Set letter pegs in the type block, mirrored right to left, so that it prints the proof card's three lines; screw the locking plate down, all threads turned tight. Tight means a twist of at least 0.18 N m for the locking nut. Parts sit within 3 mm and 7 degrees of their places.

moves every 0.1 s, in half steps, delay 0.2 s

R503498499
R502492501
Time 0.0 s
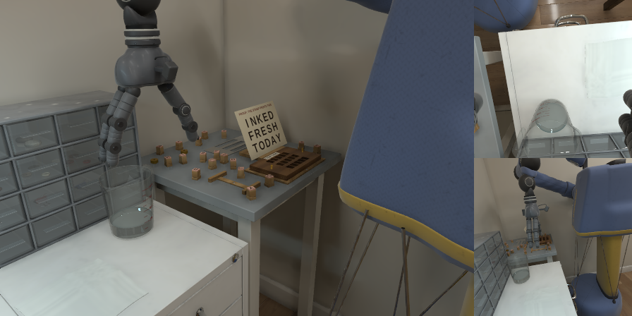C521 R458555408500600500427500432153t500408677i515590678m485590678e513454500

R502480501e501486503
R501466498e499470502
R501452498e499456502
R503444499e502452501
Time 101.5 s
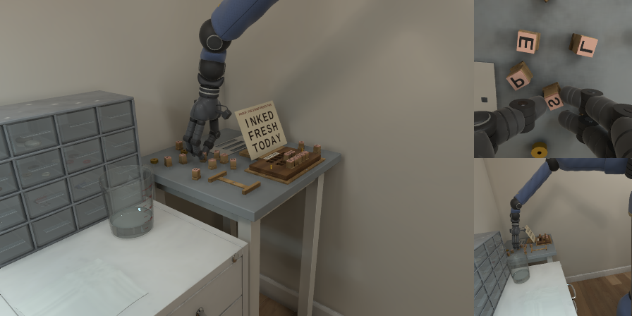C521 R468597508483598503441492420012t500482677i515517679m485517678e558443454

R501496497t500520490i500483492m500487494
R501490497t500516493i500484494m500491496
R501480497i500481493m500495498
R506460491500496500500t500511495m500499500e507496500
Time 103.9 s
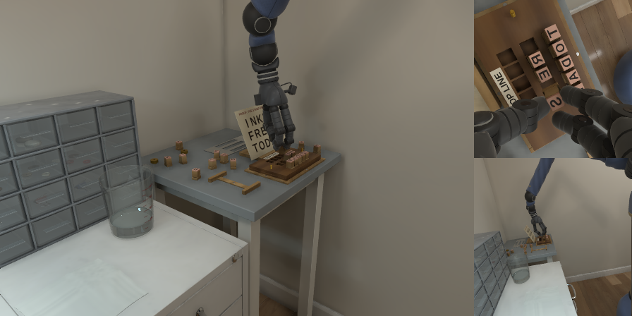C521 R527585491518598489536483408005t500486676i515517679m485510676e559413441

R501522502
R503512501500500500500t500506498i500489496m500501500
R503506498
R501502497t500505498
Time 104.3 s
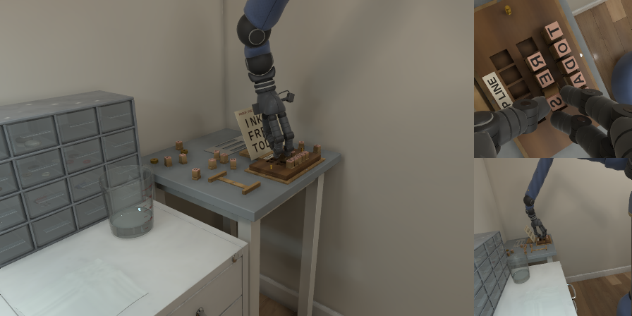C521 R528592491522597488534480408004t500486676i515517679m485508675e554418444

R498500497
R496498498
R496498498
R502498499494500506500
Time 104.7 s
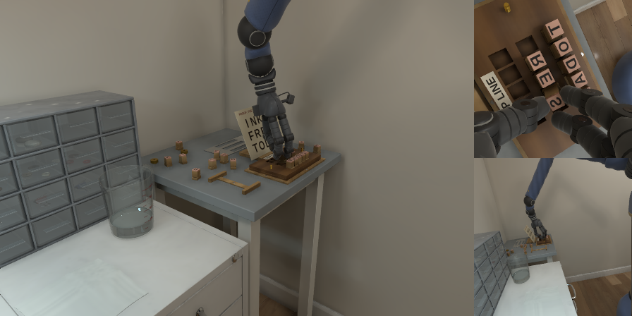C521 R528593491522597488534481408005t500485676i515517679m485509676e554419444

R506500501492502513500
R509500503489502517500
R509498503489500517500
R509498503489500517500
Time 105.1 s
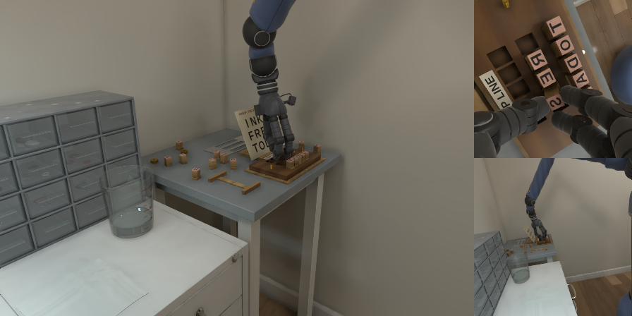C521 R528593492516597483534479409005t500485676i515517679m485509676e557420445

R508498502489502517500
hold
R502500499498500504500t500506498i500488495
R501500497
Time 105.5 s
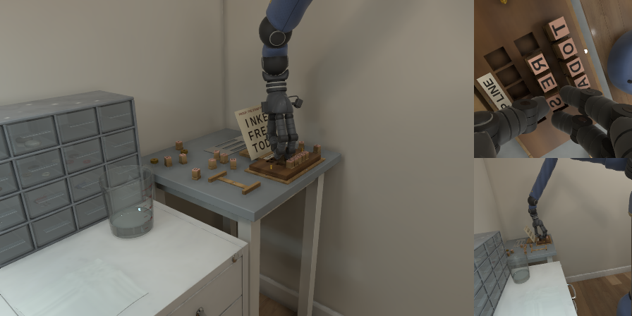C521 R529593492505597476537476410005t500485676i515516678m485509676e566421446

hold
Rt500505498i500491497
Rt500502499i500497499
Rt500499500i500501500m500501500
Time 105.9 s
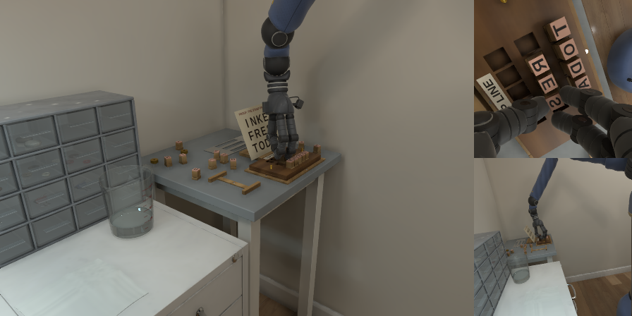C521 R529594492504597475537476410005t500485676i515516678m485509676e566421446

Rt500498500i500502500m500502500
Rt500497500i500503500m500504500
Rt500497500
Ri500502500
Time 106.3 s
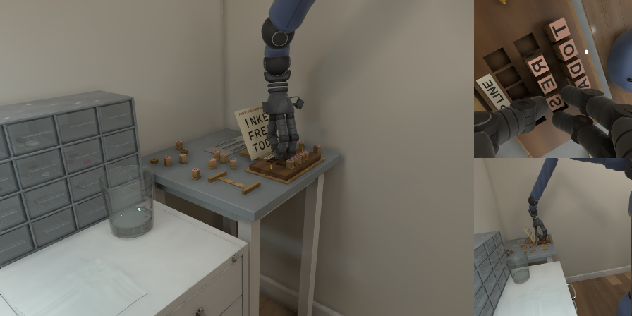C521 R529594492504597475537476410009t500483676i515518679m485510676e566421446

hold
Rm500501500
R499496498
hold
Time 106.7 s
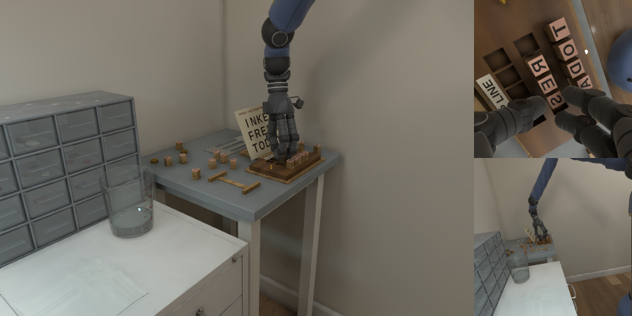C521 R529594492504597475537475410014t500480676i515520679m485513676e566421446

R499492498i500499500m500502501
R497486499
R497478499t500499500m500503501
R501472502500502500500m500503501
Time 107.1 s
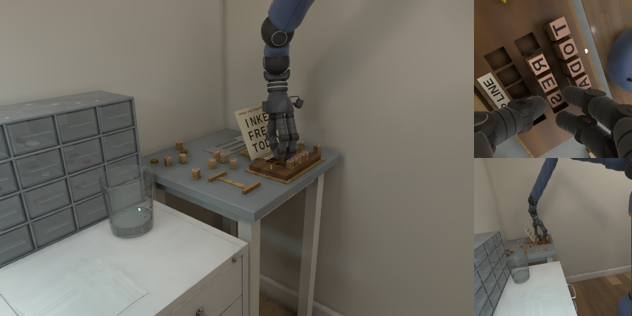C521 R529593492504597475537475410015t500480676i515520679m485514676e566421446

R509466513502508499500m500503501
R517464525505518497500
R524472537509542492500m500502501
R528482542513564487500
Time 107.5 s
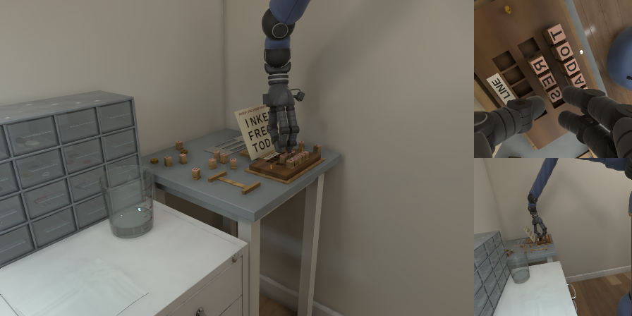C521 R530587495504597476533476409017t500480676i515519679m485517677e568418445

R528490542517574486500e545528514
R525494538518578488500
R523496535517578489500
R521496532518578491500
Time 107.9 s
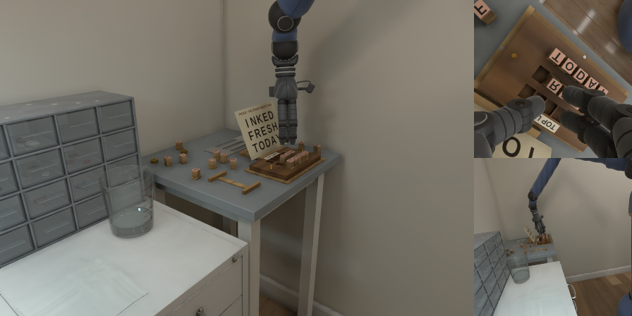C521 R535584504503599484486485402017t500480676i515519679m485519678e577418445

R520500530517578493500
R519500528517578496500
R520498530517580496500
R520498530518580498500
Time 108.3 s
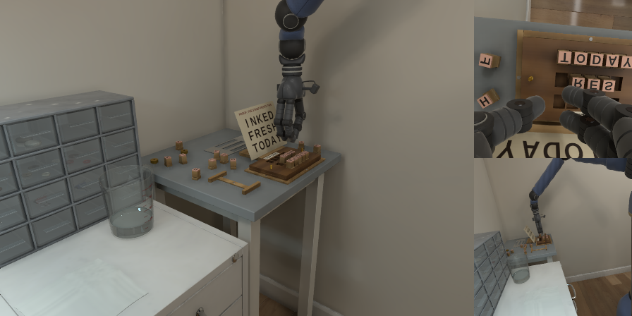C521 R540585512502600494433497426017t500480676i515519679m485519678e589423446

R520500530517578501500
R520500530517578503500
R521502532516580506500e544552509
R520502534516578506500e542554509
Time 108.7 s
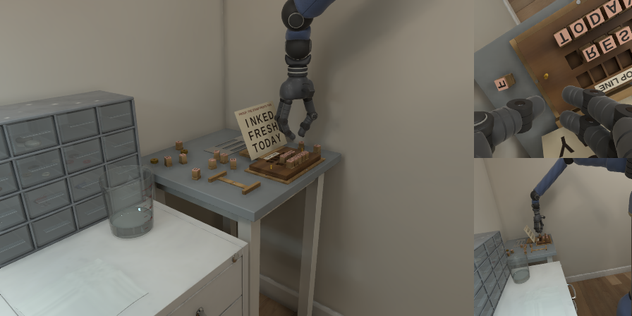C521 R545585519502600504403503476017t500480676i515519679m485519678e600429447

R525504538515576509500
R526506540515570509500
R524512537512552507500
R518514531508532504500
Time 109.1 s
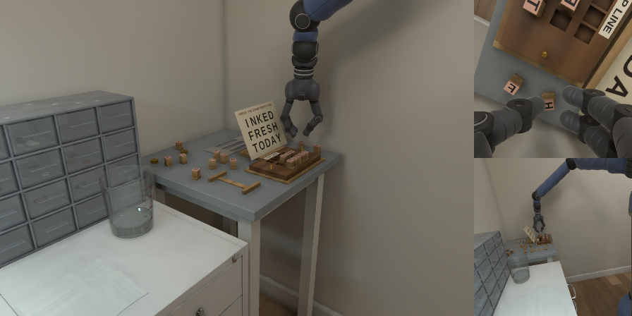C521 R550586528501599513406496533017t500480676i515519679m485519678e611438447

R509508518504514502500
hold
hold
hold
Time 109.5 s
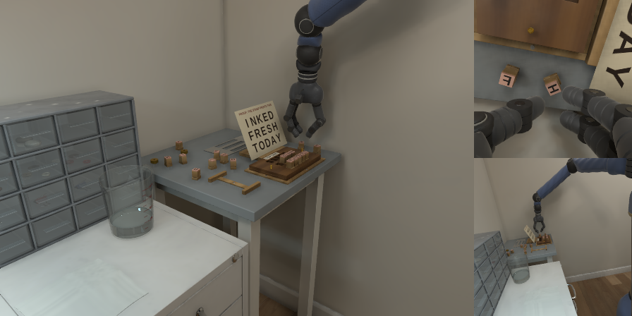C521 R553589534501599517415492552017t500480676i515519679m485519678e615444448

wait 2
R498498497
R496498498
hold
R498496497
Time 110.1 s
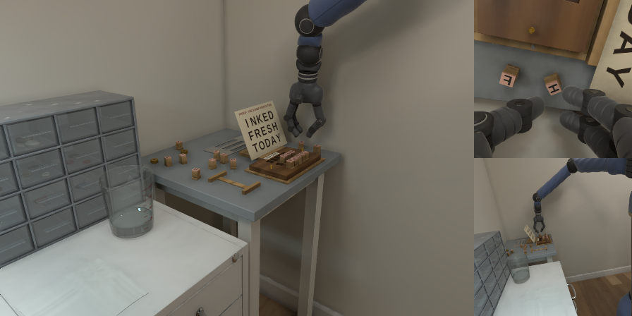C521 R553589534501598517414492551017t500480676i515519679m485519678e615444448

hold
hold
R499516498t500498500i500502499m500502500
R500532500
R499536498i500501500
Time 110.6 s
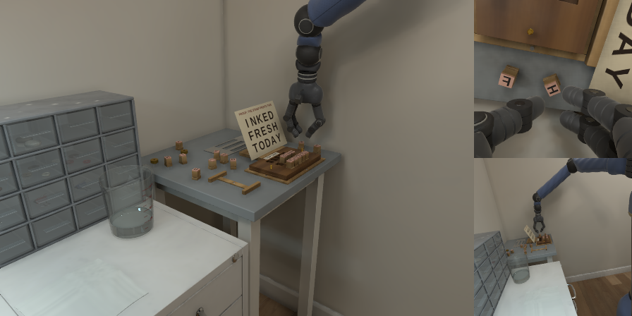C521 R553589534501598517414492551017t500480676i515519679m485519678e615444448

R499526498500500500500
R501512497
hold
hold
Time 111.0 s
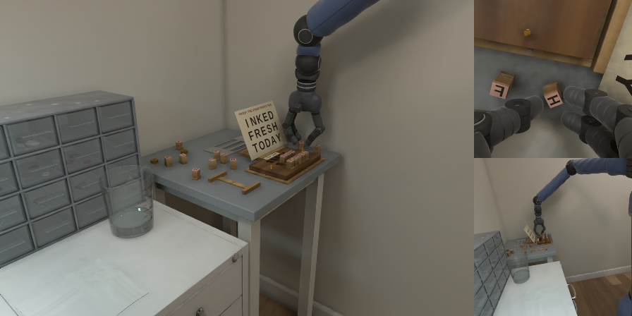C521 R553597534501599517414492551021t500478677i515521678m485521678e613449450

hold
Rt500504500i500495500m500496500
Rt500505500m500495500
Rt500505500i500494500m500495500
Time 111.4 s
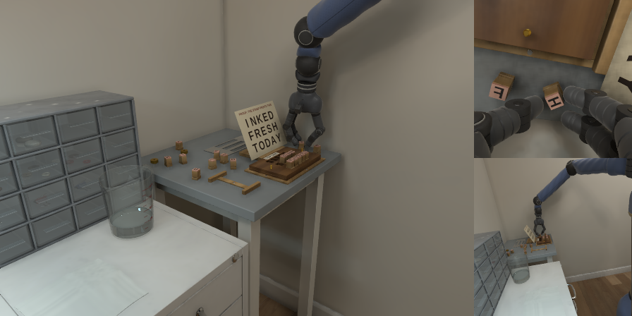C521 R553597534501599517414492551021t500478677i515521678m485521678e613449450

Rt500501500i500499500m500499500
Rt500509496i500492497m500493497
Rt500518491i500485493m500487494
R499496498t500521490i500482492m500484493
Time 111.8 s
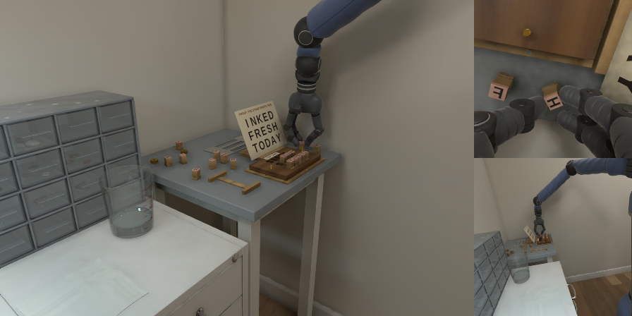C521 R553597534501599517414492551012t500482677i515516679m485516678e613449450

R499490498t500518492i500481492m500490496
R497482495500498500500i500478491
R492468484499492498500t500514494m500498500
R483458471498484497500t500513495m500499500
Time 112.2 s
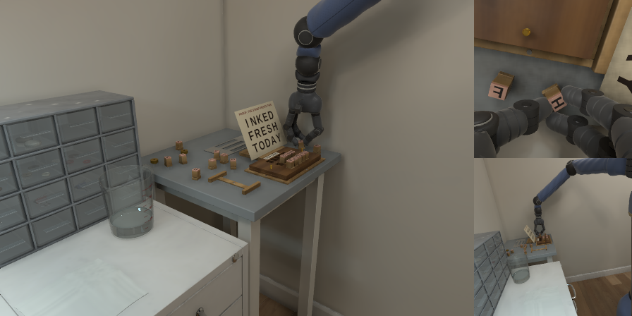C521 R553596534501599517414492551000t500488674i515518679m485502672e613449450

R473460455493460490500t500511495i500480492
R465468447490436485500t500510496i500482494m500501501
R465476447487424484500t500508497i500484494m500502501
R470480450486422486500t500507497m500503501
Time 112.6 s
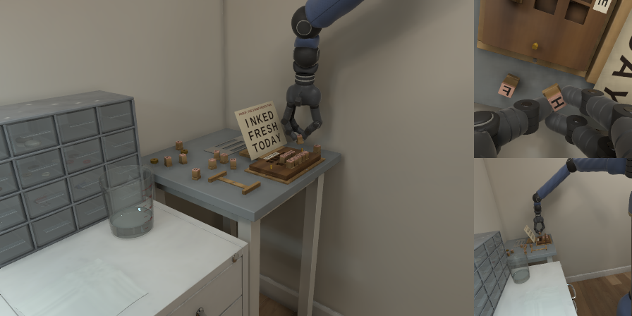C521 R549589529502599516407496537000t500488675i515518679m485502673e612441448

R472482454486420486500t500506498i500486495m500503502
R472484454484422487500t500505498m500503501e430470503
R473486456483422489500t500504498m500503501e432476502
R472488458482420490500i500488496m500503501e431476500
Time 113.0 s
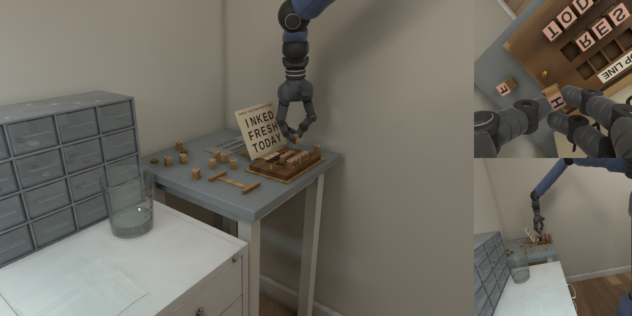C521 R543585518506599509402508480002t500487675i515518679m485505674e599429447

R474488460482420490500t500504498i500487495
R472488458481422493500t500506498m500501500
R473488455480422494500t500507497i500487494m500499499
R472490454478420495500t500509497i500486494m500498499
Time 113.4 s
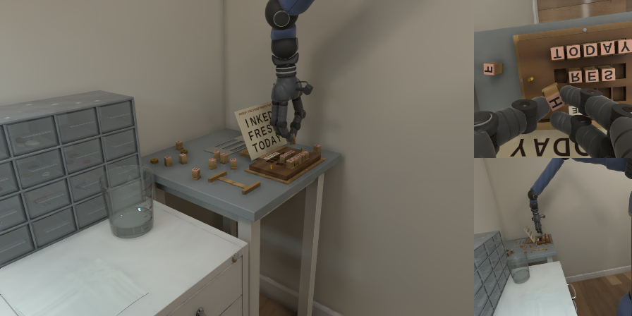C521 R537583509511599502431509428005t500485675i515516679m485508675e586421446

R469492453479420497500t500510496m500498499
R468494452478424500500t500511496i500485494m500497499
R468498447478428500500e440498496
R468504447479434502500t500510496m500499500
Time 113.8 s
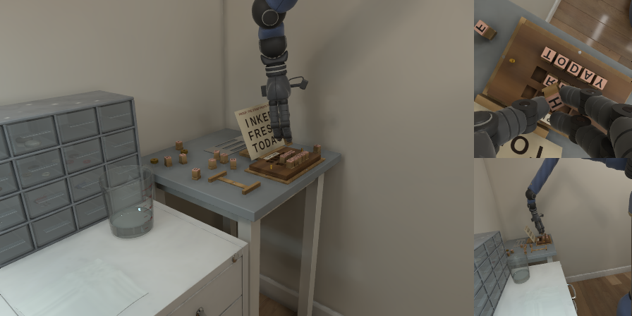C521 R531582499515599495484497401004t500485676i515516678m485507674e572415443

R475516454484452501500t500509497i500486495
R484522468491472501500t500508497i500487495m500501501
R490516485496488501500t500507497m500502501
Rt500506498i500488495m500502501
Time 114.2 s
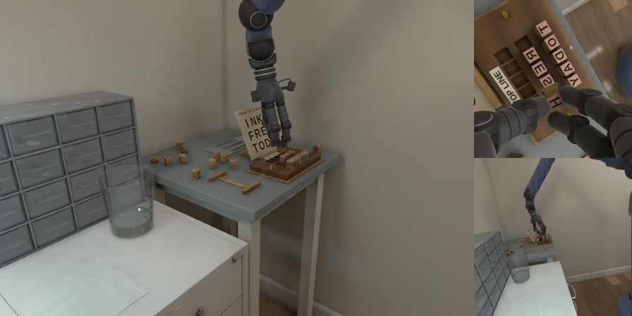C521 R525583489518598489530484406003t500486676i515516678m485505674e562413442

Rt500505498i500489496m500503501
hold
Rt500504498
hold
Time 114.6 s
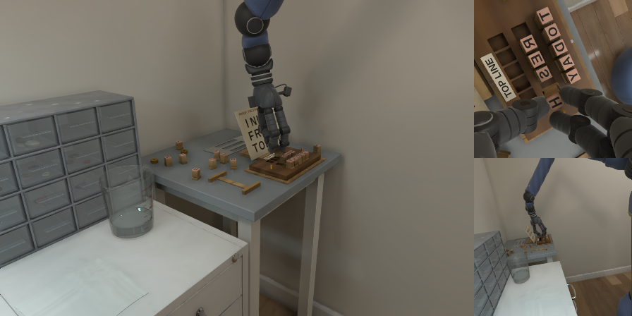C521 R524586487519597488535482408004t500485676i515516679m485507675e560414442

R502498499t500505498i500488495
Rt500507497i500488495m500499500
Rt500509497i500487495
Rm500498499
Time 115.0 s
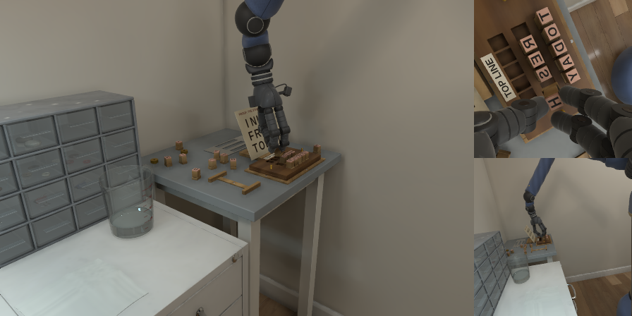C521 R524586487519598488535482408005t500484676i515516678m485509675e560414442

hold
Rm500499500
R503504498501500502500t500507497i500488495m500500501
R504516495501502502500t500506498i500489496m500501501
R505524497
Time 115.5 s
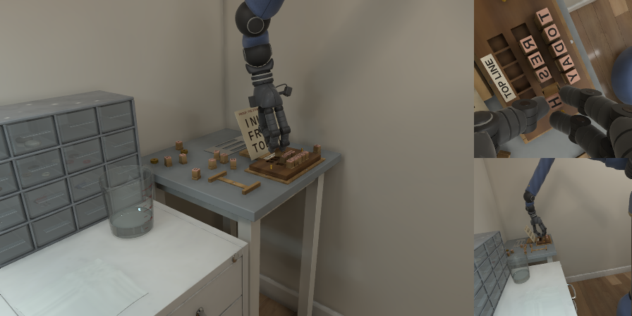C521 R524586487519598488535482408004t500485676i515516678m485507675e560414442

R504524499t500505498i500490496m500502500
R504518502t500504498
R502512499t500504499i500491497m500502501
R501506497i500490496
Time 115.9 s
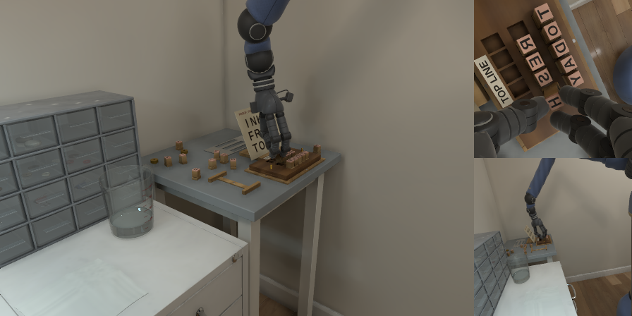C521 R525590487518598488534483408005t500485676i515516678m485508676e560417444

R499500496503500501500t500507498i500489496m500499500
R498498497t500507497
R496498498t500506497i500490496m500500499
R499498498498500504500t500505498i500491497m500501500
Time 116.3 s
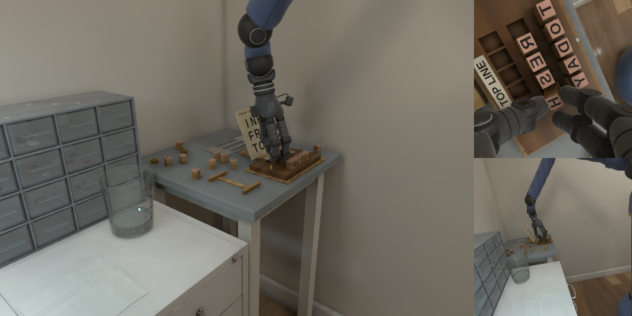C521 R524593487518598489534484408006t500484677i515515678m485509676e559418444

R503498501492502510500t500504499
R507498503488502515500t500507498i500489496m500499500
R509500503488502515500t500508497
R509500503489502517500
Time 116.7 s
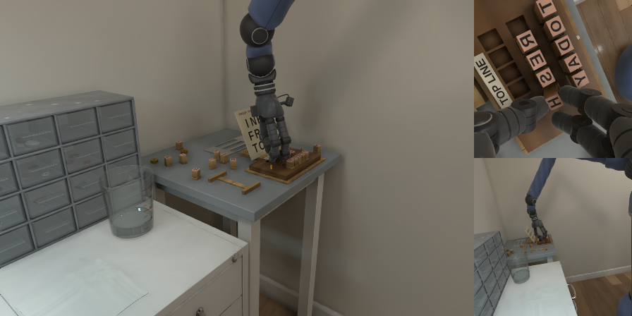C521 R524593487515598487534482408006t500484677i515515678m485509676e562419445

R508500502488500518500t500506497i500490496
R507498500493500514500t500505498m500501500
hold
R501496497498500501500t500506498
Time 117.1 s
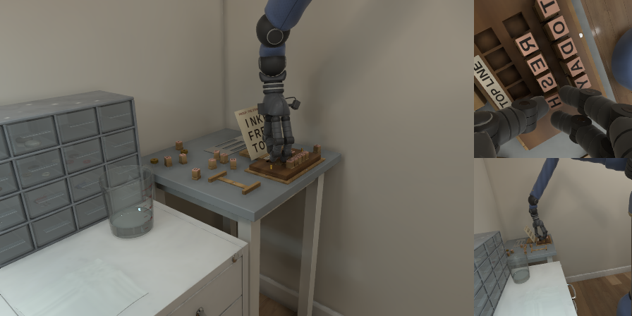C521 R525593488503598478536478409005t500484676i515515678m485508676e570421446

Rt500507498i500489496m500499500
hold
Rt500508497
Rt500504499i500494498
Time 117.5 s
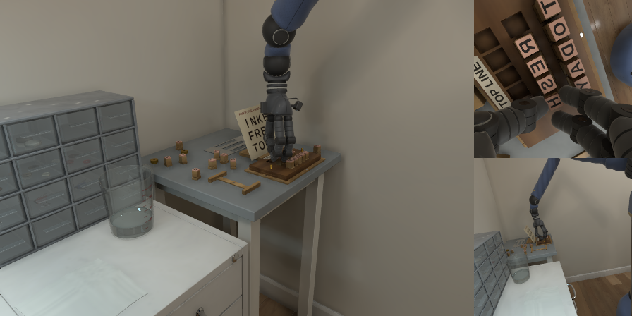C521 R526593488500597476537478410006t500484676i515515678m485509676e572421446

R501498497t500499500i500499500m500501500
Rt500498500i500501500m500503500
Rt500497499i500503499m500504500
Rt500497499i500504499m500505500
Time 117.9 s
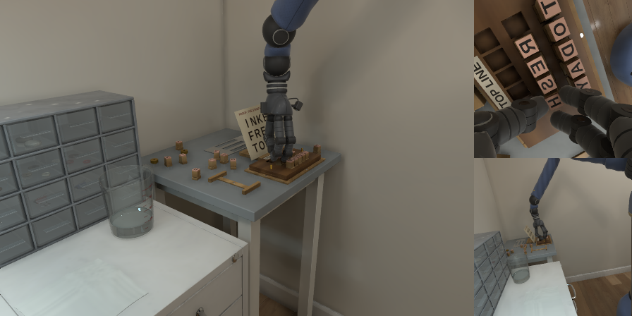C521 R526593488500597476537478410006t500484677i515516679m485508676e572421446

Rt500498500i500503500
hold
hold
hold
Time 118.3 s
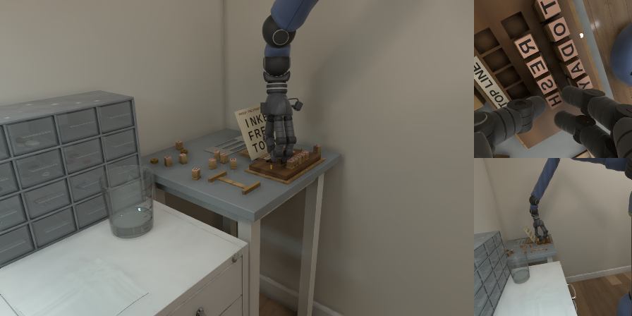C521 R526593488500597476537478410014t500480676i515519678m485513676e572421446

hold
R499494498i500501500
R497490499
R497482499m500501501
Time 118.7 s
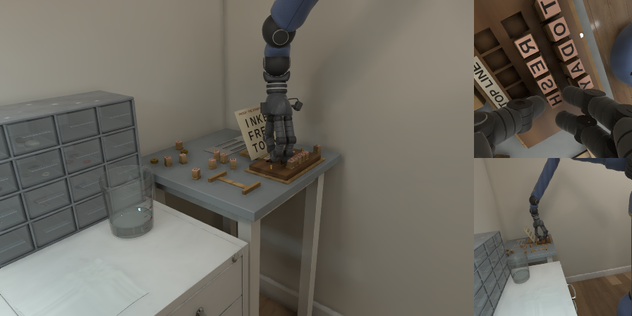C521 R526593488500597476537478410015t500480677i515520678m485514676e572421446

R499474498i500499500m500503501
R506468506501496502500m500504502
R518464517503490505500
R531468525508472512500m500503501
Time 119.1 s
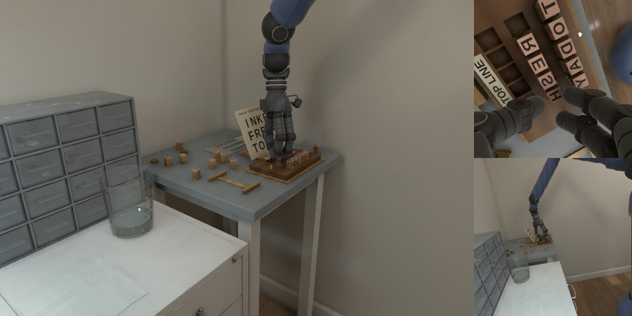C521 R525590488500597476537478410016t500480677i515520678m485515676e572419445

R540478531514450517500e512480490
R542486535520434520500
R541492533523428521500
R538496528525426520500
